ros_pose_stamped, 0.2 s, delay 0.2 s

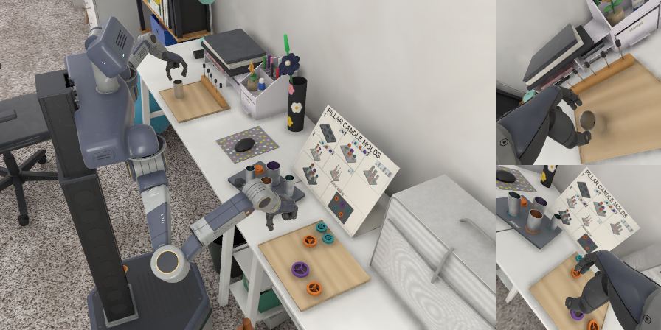R 443 -345 163, 0 0 -100, 91 42 1, 57, tips 15 10 125, 23 82 125, 7 82 125, -10 40 66, -21 39 59. L 382 727 122, 0 0 -100, -97 -25 0, 54, tips 15 -12 124, 24 -82 126, 6 -81 125, -10 -40 66, -21 -39 59. Base. Camera -19 -1336 1323, 26 72 -65, 94 -35 -1
right_pose: {position: {x: 0.4435, y: -0.3447, z: 0.1626}, orientation: {x: 0.537, y: 0.844, z: 0.003, w: 0.000}}
right_gripper: {position: 0.0571}
right_thumb: {thumb_x: 0.0150, thumb_y: 0.0103, thumb_z: 0.1246}
right_index: {index_x: 0.0234, index_y: 0.0825, index_z: 0.1254}
right_middle: {middle_x: 0.0067, middle_y: 0.0823, middle_z: 0.1251}
right_ring: {ring_x: -0.0098, ring_y: 0.0400, ring_z: 0.0661}
right_little: {little_x: -0.0214, little_y: 0.0386, little_z: 0.0592}
left_pose: {position: {x: 0.3818, y: 0.7267, z: 0.1224}, orientation: {x: 0.790, y: -0.613, z: 0.001, w: 0.002}}
left_gripper: {position: 0.0544}
left_thumb: {thumb_x: 0.0153, thumb_y: -0.0119, thumb_z: 0.1245}
left_index: {index_x: 0.0240, index_y: -0.0816, index_z: 0.1257}
left_middle: {middle_x: 0.0062, middle_y: -0.0809, middle_z: 0.1252}
left_ring: {ring_x: -0.0099, ring_y: -0.0399, ring_z: 0.0657}
left_little: {little_x: -0.0211, little_y: -0.0388, little_z: 0.0594}
base: {forward: 0.0000, left: 0.0000, turn_left: 0.000}

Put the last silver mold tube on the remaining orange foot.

right_pose: {position: {x: 0.4435, y: -0.3444, z: 0.1627}, orientation: {x: 0.537, y: 0.844, z: 0.003, w: 0.000}}
right_gripper: {position: 0.0570}
right_thumb: {thumb_x: 0.0150, thumb_y: 0.0104, thumb_z: 0.1246}
right_index: {index_x: 0.0234, index_y: 0.0824, index_z: 0.1255}
right_middle: {middle_x: 0.0066, middle_y: 0.0824, middle_z: 0.1250}
right_ring: {ring_x: -0.0098, ring_y: 0.0399, ring_z: 0.0660}
right_little: {little_x: -0.0210, little_y: 0.0391, little_z: 0.0587}
left_pose: {position: {x: 0.3813, y: 0.7250, z: 0.0868}, orientation: {x: 0.793, y: -0.609, z: 0.001, w: 0.003}}
left_gripper: {position: 0.0546}
left_thumb: {thumb_x: 0.0154, thumb_y: -0.0120, thumb_z: 0.1245}
left_index: {index_x: 0.0240, index_y: -0.0818, index_z: 0.1257}
left_middle: {middle_x: 0.0062, middle_y: -0.0810, middle_z: 0.1251}
left_ring: {ring_x: -0.0100, ring_y: -0.0400, ring_z: 0.0653}
left_little: {little_x: -0.0208, little_y: -0.0388, little_z: 0.0594}
base: {forward: -0.0001, left: 0.0000, turn_left: 0.000}
